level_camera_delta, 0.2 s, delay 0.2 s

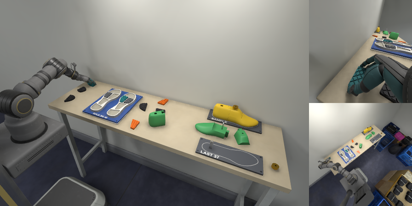R -467 649 1202, 27 79 55, 90 0 -43, 42, tips 13 3 105, 13 78 106, 6 36 57. Base. Camera 662, 0 57 82, 100 -1 0

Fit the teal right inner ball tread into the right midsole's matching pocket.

R511465489501490501485t500511500i500489501m500500497 B500500500
